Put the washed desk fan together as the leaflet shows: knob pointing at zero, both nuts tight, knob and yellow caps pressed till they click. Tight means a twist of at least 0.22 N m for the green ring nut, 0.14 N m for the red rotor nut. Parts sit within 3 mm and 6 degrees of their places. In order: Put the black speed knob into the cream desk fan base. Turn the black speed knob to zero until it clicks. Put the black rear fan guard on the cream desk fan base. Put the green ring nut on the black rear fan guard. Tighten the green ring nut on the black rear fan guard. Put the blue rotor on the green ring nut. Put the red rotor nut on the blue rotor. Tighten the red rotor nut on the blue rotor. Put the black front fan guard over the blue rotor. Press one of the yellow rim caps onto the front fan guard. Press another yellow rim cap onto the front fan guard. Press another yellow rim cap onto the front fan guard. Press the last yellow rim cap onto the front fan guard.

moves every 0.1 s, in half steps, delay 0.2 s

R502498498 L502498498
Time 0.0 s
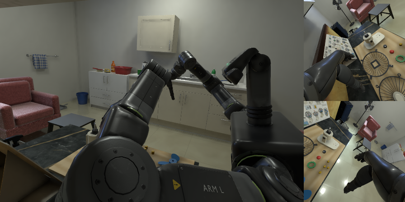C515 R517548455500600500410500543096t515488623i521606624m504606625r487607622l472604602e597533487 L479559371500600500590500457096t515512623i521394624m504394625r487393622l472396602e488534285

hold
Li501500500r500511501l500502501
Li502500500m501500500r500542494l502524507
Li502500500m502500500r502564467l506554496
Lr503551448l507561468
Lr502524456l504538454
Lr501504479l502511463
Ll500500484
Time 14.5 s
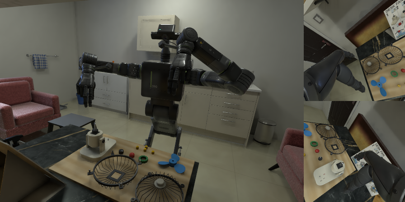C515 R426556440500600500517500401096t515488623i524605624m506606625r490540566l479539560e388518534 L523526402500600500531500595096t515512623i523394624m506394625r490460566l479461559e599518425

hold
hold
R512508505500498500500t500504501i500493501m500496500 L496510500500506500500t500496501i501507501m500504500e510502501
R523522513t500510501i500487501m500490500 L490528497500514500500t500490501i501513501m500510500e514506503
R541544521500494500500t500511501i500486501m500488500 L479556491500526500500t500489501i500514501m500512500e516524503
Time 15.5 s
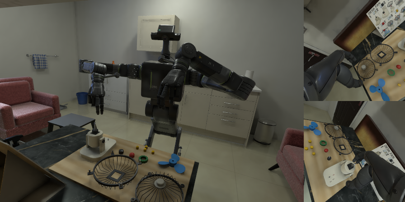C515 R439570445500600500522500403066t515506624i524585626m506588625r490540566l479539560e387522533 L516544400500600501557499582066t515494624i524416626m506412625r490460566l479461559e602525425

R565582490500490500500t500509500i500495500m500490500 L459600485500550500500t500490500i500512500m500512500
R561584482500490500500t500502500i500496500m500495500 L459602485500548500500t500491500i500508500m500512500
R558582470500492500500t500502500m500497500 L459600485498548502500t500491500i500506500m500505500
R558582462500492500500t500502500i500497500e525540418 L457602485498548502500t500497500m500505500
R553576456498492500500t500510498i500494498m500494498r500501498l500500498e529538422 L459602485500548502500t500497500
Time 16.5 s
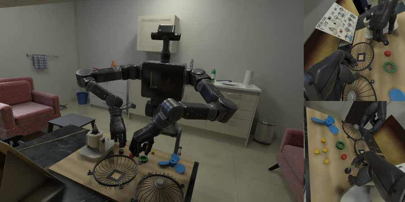C515 R466609432500600501537501407034t515522624i524571625m506572625r490540566l479539559e397537501 L493596391500600501599500511017t516469623i523438624m506436624r490460565l479461559e588553426

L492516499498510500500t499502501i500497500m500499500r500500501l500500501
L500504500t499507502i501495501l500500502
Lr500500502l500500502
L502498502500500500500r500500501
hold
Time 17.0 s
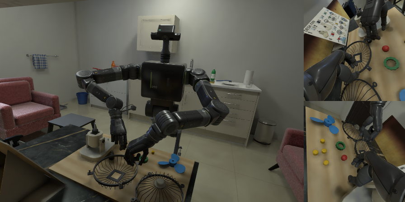C515 R467611431501600500537500407036t515521624i524572625m506572625r490541566l479539560e398539500 L490604390499600500600501497019t515469624i523435625m506436625r490460566l478461560e580557427

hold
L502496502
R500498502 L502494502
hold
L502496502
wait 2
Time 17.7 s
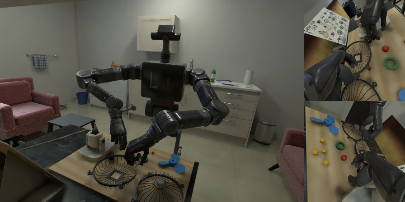C515 R467611431501600500537500407036t515521624i524572625m506572625r490541566l479539560e398539500 L490604390500600500600500497022t515472624i524435626m506435625r490460566l478461559e580557427

R500480498500508502500t500502500i500499500 L506484494
R498458494500520504500t500508499i500496499m500497499r500500498l500500499 L513466481
R493434488500538506500t500503500i500499500m500499500r500499500l501500500 L523444458
R491430485501554510500t500508499i500496500m500496500r500500498l500500499e514474467 L532434444
R489448481501566512500t500497501i500501501m500500501r500500501l500500501 L534446440
R488474477501570512500 L531470446
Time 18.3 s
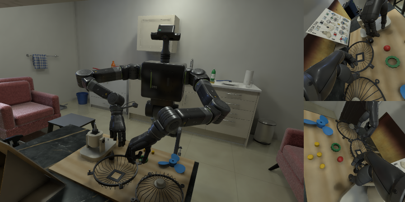C515 R466604429498600500524501403029t515526624i524570625m506571624r490540565l479539559e398537498 L492598386500600500600500497022t515472624i524435626m506435625r490460566l478461559e580554426

R488494477501572512500i500502500 L522504463
R486498477499572512500 L513524481
R487498479499572512500t500499500e558510436 L506524496
R487498479501572512500e560508440 L502508500
R487500479501572512500e562512444
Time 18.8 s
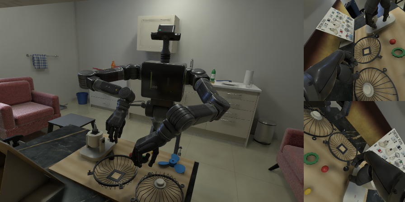C515 R462597424490599504465500406032t515524625i524571625m506570625r490540566l478539560e407537485 L499594374499600500600501497022t515472624i524435626m506435625r490460566l478461559e577550424

R489508481501570512500e563508448
R489534485501558512500e557508456
R491556487501542508500e550508467
R494564494500524504500e535510478
R498550498498510502500e521510489
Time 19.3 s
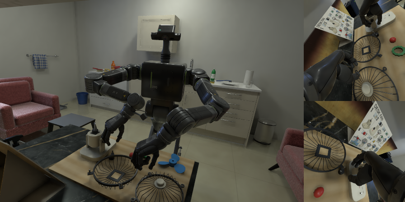C515 R458600419486598512418495442032t515523625i524571625m506570625r490540566l478539560e422539472 L499595374500600500600500497022t515472624i524435626m506435625r490460566l478461559e577551425

R498528502
R500508502
hold
hold
hold
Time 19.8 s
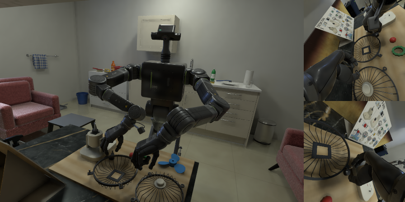C515 R458610418485598513413493452032t515523625i524571625m506570625r490540566l478539560e427541469 L499595374500600500600500497022t515472624i524435626m506435625r490460566l478461559e577550425

R500518502
R500534502
R500538504
R500526502500500500500
R500514502
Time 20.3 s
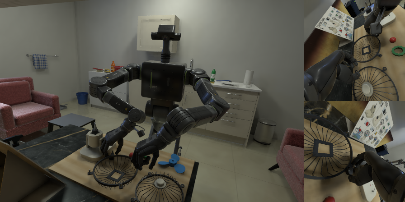C515 R458615418485598513413493452032t515523625i524571625m506570625r490540566l478539560e427543469 L499595374500600500600500497022t515472624i524435626m506435625r490460566l478461559e577550425

hold
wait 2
Rt500506500i500495500m500495500
hold
Ri500495500m500495500
Rt500505500i500495500m500495500
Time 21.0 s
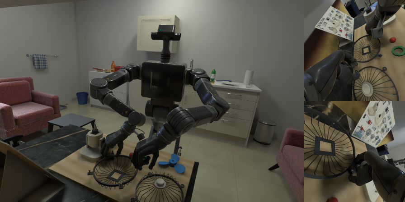C515 R458618418485598513413493452031t515524625i524570625m506570625r490540566l478539560e428546469 L499595374500600500600500497022t515472624i524435626m506435625r490460566l478461559e577550425

Ri500495500m500495500
Rt500499500i500497500m500500499
Rt500505498i500499499m500498498r500500499l501500499
Rt501510497i499498499m500496498r500500497l501500497
Rt501512497i499497499
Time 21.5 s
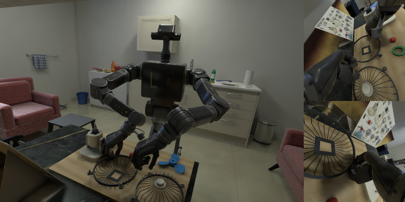C515 R458618418485598513413493452021t515528625i524563626m506564625r490540566l478539560e428546469 L499595374500600500600500497022t515472624i524435626m506435625r490460566l478461559e577550425

Rt501508498r500500497l501500497
R500496504502500502500r500500497l501500497
R498492506506500504500r500500497
R499486508510500505500t500508498r500500497l500500498
R499482510512500507500r500500497l500500498
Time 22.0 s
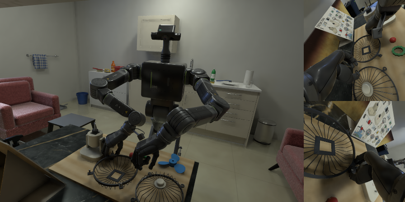C515 R458618418484598515413493452019t516530624i524564625m506564625r490540562l479539555e428546469 L499595374500600500600500497022t515472624i524435626m506435625r490460566l478461559e577550425

R501472510510500505500l500500498
R501460510506500504500i499496499r500501498l500501498e501470492
R503454510t500509498e497454490
R505452512m500495498r499501498e499448490
R509460521500506500500r499501499l500501499e501454492
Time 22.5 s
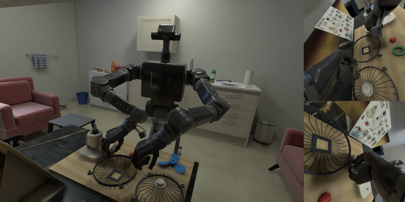C515 R458611420480596522413493451019t515530624i523564625m506564625r491540558l479540552e430542467 L499595374500600500600500497022t515472624i524435626m506435625r490460566l478461559e577550425

R518474537498514500500t501510497i500495498e507466491
R524490555498522498500r500501499l500501499e511474491 L497502510
R523494569496530498500r500501499e510474493 L489508523
R511494571494536498500m500494498e502468498 L477520544
R497494570494536500500e496464500 L464534568e513524509
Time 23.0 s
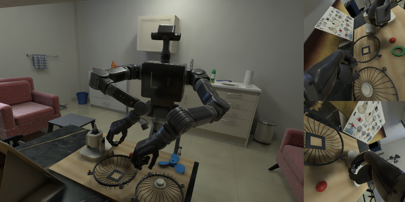C515 R462605429483596522408493461019t515530624i524563625m506564625r490542556l478541551e430532465 L498595375500600500600500497022t515472624i524435626m506435625r490460566l478461559e578551425

R478496564496536498500e486460507 L463538575e513524509
R462496557496536498500e479454513 L472528558
R445496550496538498500e464460524 L482516535
R433494542496536498500e448476535
R432496535496530498500e444490540
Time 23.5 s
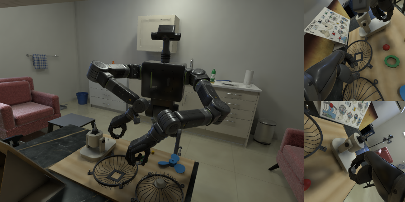C515 R458604445491597521401492492018t515530624i524563625m506564625r490542556l478541551e428522466 L491603389500600500600500497022t515472624i524435626m506435625r490460566l478461559e580556427

R445496524496522500500
R467496512498512500500
R486498505
hold
L500498502
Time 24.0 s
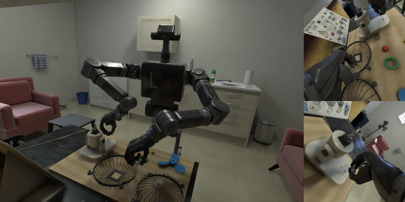C515 R445603451496598520401494512018t515530624i524563625m506564625r490542556l478541551e417518475 L490604390500600500600500497022t515472624i524435626m506435625r490460566l478461559e580557427

hold
hold
hold
R500506502
R500516502500502498500
R500524502502502498500
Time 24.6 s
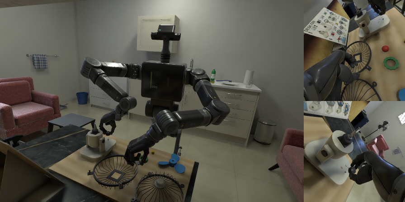C515 R445604451496598520401493512018t515530624i524563625m506564625r490542556l478541551e417518475 L490604390500600500600500497022t515472624i524435626m506435625r490460566l478461559e580557427

R502524502502500498500
R502520502
R500514502
R500510502
R500508502
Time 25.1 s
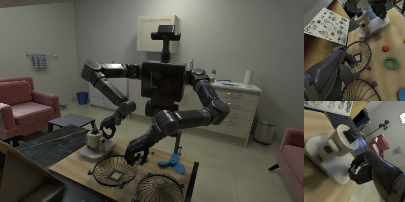C515 R445609451497598521401495512018t515530624i524563625m506564625r490542556l478541551e417522474 L490604390500600500600500497022t515472624i524435626m506435625r490460566l478461559e580557427

R502508502
R500506502
R500504502
hold
hold
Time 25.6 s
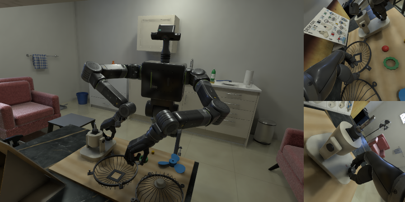C515 R445612451497598521401495512019t515530624i524563625m506564625r490542556l478541551e417524474 L490604390500600500600500497022t515472624i524435626m506435625r490460566l478461559e580557427

hold
Rt500506499i499498500m500497499
R500498502500498498500t499500500i500499500m500499500
R500498502500496498500t500499500i500501500m500501500
R502498502498492500500t500499500i500502500m500502500
R502496502494470496500t500498500i500503500m500503500
R500496504488444493500t500497500i500503500m500503500e479476519
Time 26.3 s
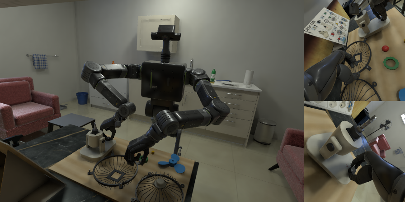C515 R445612451498598521401495511021t515528625i524564625m506564625r490542556l478541551e417524474 L490604390500600500600500497022t515472624i524435626m506435625r490460566l478461559e580557427

R499496508483422489500m500503500e453494545
R501496508481414487500t500498500r500498503l501498503e429520573
R501496508481418487500i500501500r500498506l500498505e420536591
R498494506481428491500t500499500i500501500r500499505l500499504e430536595
R500496504488456495500r500500503l500500502
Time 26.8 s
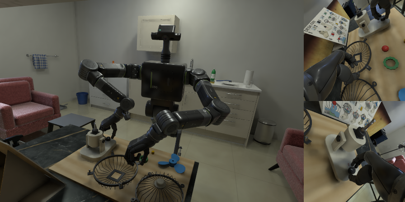C515 R445612451497600509408501462028t515525624i524568625m506569625r490542557l478541551e408523483 L490604390499600500600501497022t515472624i524435626m506435625r490460566l478461559e580557427

Rr500500502l500500502
Rr500500502
R500498500500500500500r500500502
Rr500500502l501500502
R500498502r500500502
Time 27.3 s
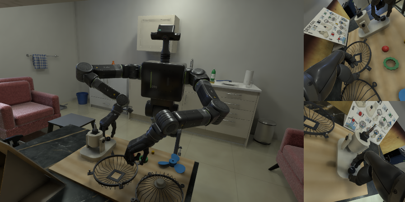C515 R445611452500600500426500433029t515525624i524569625m506569625r490540563l478539557e399527495 L490604390500600500600500497022t515472624i524435626m506435625r490460566l478461559e580556427

Rt500505500i500496500m500495500r500500502l501500502
R502498500500502500500
Rt500505500i499496500m500495500
Rt500505500i499496500m500495500
R500498502500498500500t500499500i500496500m500497500
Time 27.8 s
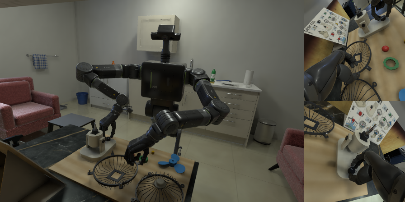C515 R445611452500600500426500433023t515528624i524566625m506565625r490540566l479539559e399527496 L490604390500600500600500497022t515472624i524435626m506435625r490460566l478461559e580556427

Ri500498500m500500499
R500498502500516500500t501513496i499496498m500494497r500500499l500500499
R502498502500550500500t502526491i498492497m500490495r500500497l500500497
R504500500500576500500t503529489i498490496m499487495
R502498500500586502500i498488496m499487494r500500497e537534451
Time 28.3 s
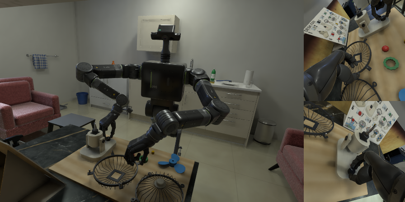C515 R444611452500600500423500436019t515529624i524562625m506563625r490540566l479539559e399528495 L490604390500600500600500497022t515472624i524435626m506435625r490460566l478461559e580556427

R502498500500586502500t503529488i498487495m499485493r500500497l501501498
R502500500500588500500l501501498
R500500500500570500500r500500497l501501498e521524481
R500498500500536500500r500500497l500500498
hold
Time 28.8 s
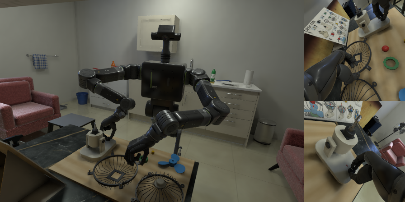C515 R445611451500600500400500502015t515532624i523562625m505563625r490540561l479540555e407537485 L490604390500600500600500497022t515472624i524435626m506435625r490460566l478461559e580557427

Rr500501497l500500498
hold
R502500502500498500500
R502500502500494500500r499501499l500501499
R502500502500488500500
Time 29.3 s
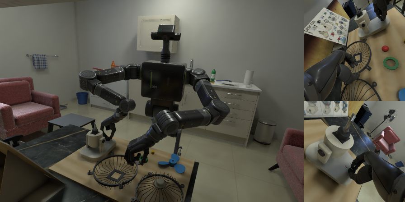C515 R445611451500600500402500518015t515532624i523562624m505563625r490541557l479540552e408538484 L490604390500600500600500497022t515472624i524435626m506435625r490460566l478461559e580556427

R500506502500490500500
R500512502t502528489r500502499
R500518502
R500522502
hold
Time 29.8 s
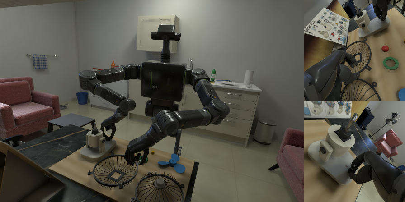C515 R445612451500600500401500512015t515532624i523562624m505562625r490542556l478541551e408537484 L490603390499600500600501497022t515472624i524435626m506435625r490460566l478461559e580556427

Rt503529488m500486494
R500512502
R500506502
R500500502
R500496502
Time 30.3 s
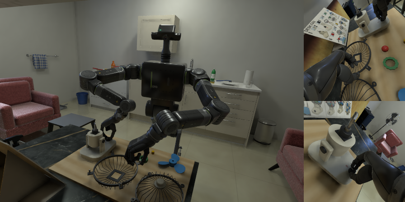C515 R445612451500600500401500512016t515532624i523562624m505563624r490543556l478541551e408538484 L490604390499600500600501497022t515472624i524435626m506435625r490460566l478461559e580557427

R500496502
R500496502
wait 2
R500496502500498500500t501515495i499494498m501492497
Rt500500499i500499500m500499500
R500496502500496500500t500499500i500501500m500501500
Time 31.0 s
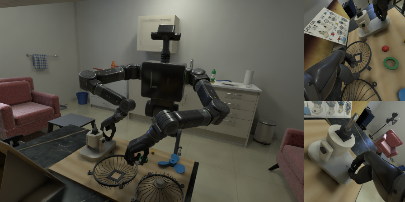C515 R445612451500600500401500512015t515532624i523562624m505562625r490543556l478541551e408538485 L490604390500600500600500497022t515472624i524435626m506435625r490460566l478461559e580556427

Rt500499500i500501500m499502500
R502494502t500499500i500502500m500503500
R502488502t500498500i500503500m500503500
R500474502t500494500i500506500m501504500r500498504l500499502
R500462502t500495500m501504500l501498505
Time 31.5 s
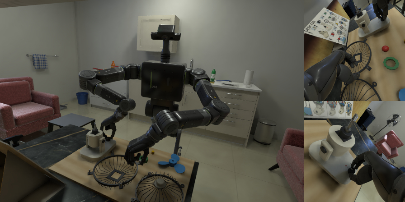C515 R445611451500600500400500510021t515529624i523565625m505565625r490543556l478541551e407537485 L490604390500600500600500497022t515472624i524435626m506435625r490460566l478461559e580556427

R500470502i500502500r500498507l500499504
R502486502
Rl500500502e502492496
R502498500i500500501r500500502
Ri500501501r500500502
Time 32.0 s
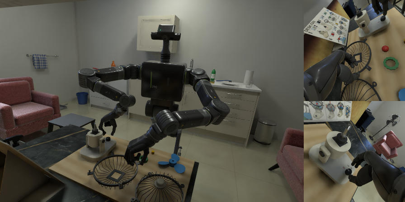C515 R445605452500600500400500510030t515524624i523569625m506570625r490541563l478540556e406535486 L490604390500600500600500497022t515472624i524435626m506435625r490460566l478461559e580556427

Rm501500500r500500502l500500502
R502490500498494500500t500504500i500496500m501496500r500500502l501499503
R508474493498486500500e502478496
R515450483500472500500e505446490
R524428472500454500500t500503500i500498500e507428489
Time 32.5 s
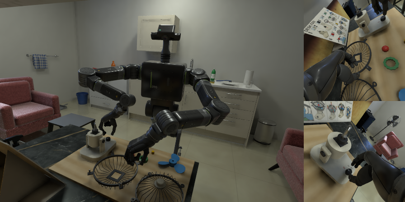C515 R445604451500600500400500507027t515526624i523568626m507568625r490541566l479539559e406533485 L490604390500600500600500497022t515472624i524435626m506435625r490460566l478461559e580556427

R530430464500442500500t501511497i500494498m499495498r500500497l500501498e504434496
R530456462500434500500t500499500i500499500m500499500r500499500l500501500
R527480460500432500500t500505499i500497499m500496499r500500499l500500499
R523494458500430500500t499495502i500503501m500502501r500500501l500500501
R521498459500430500500m500502501r500500501
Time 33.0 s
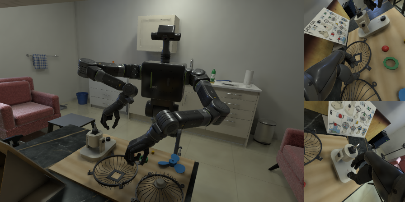C515 R451591443500600500407500462016t515532623i523563625m506563624r490540565l479540559e407520484 L490604390499600500600501497022t515472624i524435626m506435625r490460566l478461559e580557427

R519498457498430500500
R515498457498432500500
R511498457498430498500
R509498457500430498500
R505498456500430498500e484494527
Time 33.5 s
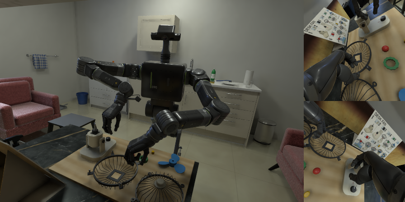C515 R456591431499600501446500416021t515529624i523565625m506565625r490540566l479539560e404518488 L490604390500600500600500497022t515472624i524435626m506435625r490460566l478461559e580557427

R503498456498432498500e487490523
R499498456498432498500
R497500458500432498500
R493500458500434498500
R493498458498438498500
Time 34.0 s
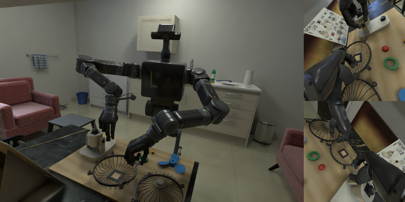C515 R457591420500600501505501400021t515529624i523565625m506565625r490540566l479539560e400516494 L490604390500600500600500497022t515472624i524435626m506435625r490460566l478461559e580556427

R489498461498442498500
R490496463498446500500
R488502463498446500500e505556482
R488514463500444500500e507590480
R482530465500442500500e518602471
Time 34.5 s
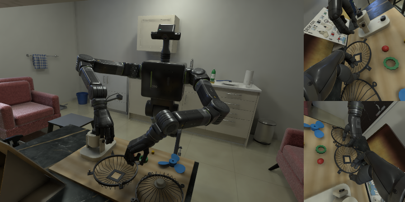C515 R454591409500600500554501416021t515529624i523565625m506565625r490540566l479539560e402515492 L490604390500600500600500497022t515472624i524435626m506435625r490460566l478461559e580556427

R481550461498438500500
R482566465498442500500
R488552475498456500500
R491524485498472500500
R496504494498486500500
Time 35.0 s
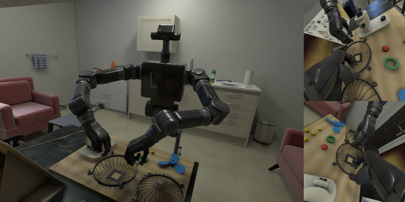C515 R450602400500600501587500451021t515529624i523565625m506565625r490540566l479539560e408537483 L490604390500600500600500497022t515472624i524435626m506435625r490460566l478461559e580556427

hold
R500498500
hold
hold
R500516502 L502516500
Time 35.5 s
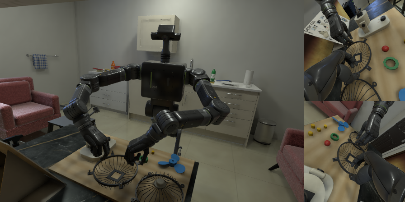C515 R449604398501600500592499460021t515529624i523565625m506565625r490540566l479539560e413540480 L490604390500600500600500497022t515472624i524435626m506435625r490460566l478461559e580556427

R500534502 L500534498
R500538502 L500540498
R502526502 L500532498
R502512502 L502518500
R502504504
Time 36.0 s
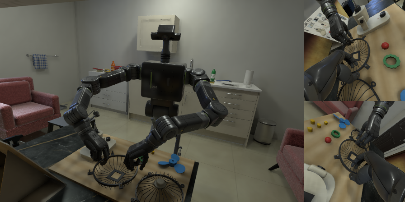C515 R449611398500600500591500460021t515529624i523565625m506565625r490540566l479539560e414544479 L490610389500600500600500497022t515472624i524435626m506435625r490460566l478461559e579559428

hold
hold
hold
Rt500506500i500495500m500495500 Lt500494500i500506500m500504501
hold
Ri500495500m500495500 Lt500494500i500506500m500504500
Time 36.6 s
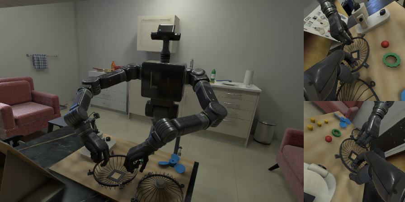C515 R449612398500600500591500460021t515529624i523565625m506565625r490540566l479539560e415545479 L490612389500600500600500497022t515472624i524435626m506435625r490460566l478461559e579560428

Rt500505500i500495500m500495500 Lt500495500i500506500m500506500
Rt500505500i500495500m500495500 Lt500495500i500506500
Rt501500500i500495500m500495500 Lt500497500i500506500m500505500
Rt500499500i500494500m500494500 Lt500500499i500506500m500506500
Ri500494500m500495500 Lt500501499
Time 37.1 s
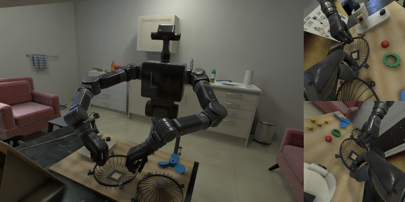C515 R449612398500600500591500460006t515536625i524557626m506557626r490540566l479539560e415545479 L490612389500600500600500497006t515464625i524445626m506443626r490460566l478461559e579560428

R502490500t500507498i500499499m500499499r500500499 L500492502t501495499i499503499m500501499
R500478502t501514496i499498498m500498498r500500497l500500498 L502478502t501489498i498504498m500501498r500500498l501500499
R500454502t502519494i498496497m499496496l501500497e492472499 L502454502t502483495i498506497m500504497r500500497l501500497
R502428502t502516495r500500497e488458501 L500428502t502483494i498507497m500505497
R502408502i499493497m499494496r500500497l501501498e486452501 L500408502i498508497r500500497l501500497
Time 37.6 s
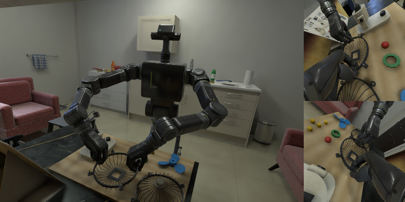C515 R449609398500600500591500460002t515537624i524554625m507554625r490540564l478539558e414544479 L490609389500600500600500497001t515463625i524448626m506447625r490460565l479461559e579560428

R502402502m500494497r500500497l500500498e488454501 L500402504r500500497l501500498
R502400502r500500497l500500498e492452501 L498398504l501499498
R502398502i498494498r500500497l500500498 L498398504r500500497l500500498
R495398512 L491396511
R482400527r500501498l500501498 L478400528r500499497l500500498
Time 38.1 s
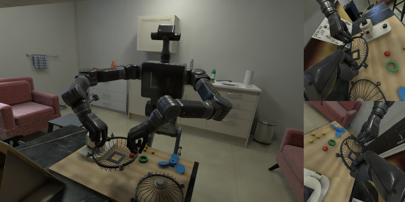C515 R448587398500600500591500460001t515537624i524553625m507553624r490540560l479540555e410532480 L490587389500600500600500498000t515462624i523448626m506447624r490460561l479460555e581550425

R465410544 L461410547
R448430562e458466555 L446430564e465464492
R439454574r500501498l500501498 L435454574r500499498l500499499e460474495
R435476576 L433476577
R437492576502500500500 L435492576
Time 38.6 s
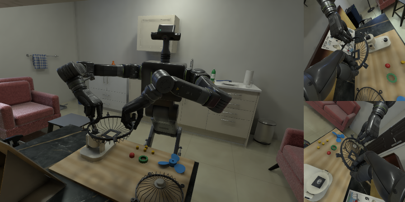C515 R440566408500600499591500459001t515538624i523553625m507553624r490541558l478541553e403522489 L482566399500600500600500498000t515462624i523448626m506447624r490459558l479460553e576540422

R439498574r499502499 L435496574r499499499l500499499
R439500576 L437498576
R439498576e473502572 L437498576
R444504568e478502568 L442504568
R456514555e485502551 L454514557
